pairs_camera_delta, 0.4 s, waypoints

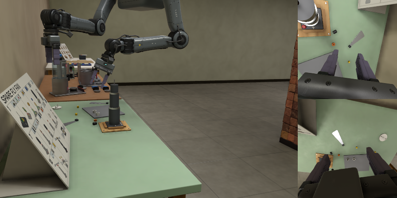R -469 -185 1272, -3 97 23, -61 -20 76, 94. L -261 -76 1310, -39 92 4, -90 -38 -21, 46. Base. Camera 438, 3 -97 -23

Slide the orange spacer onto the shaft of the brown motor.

R: position x=+0 y=+0 z=+0 rotation rx=+0.0 ry=+0.0 rz=-0.1 | L: position x=-18 y=+142 z=+49 rotation rx=+12.5 ry=-3.7 rz=-22.0 | base forward=+0 left=+0 turn_left=+0.0
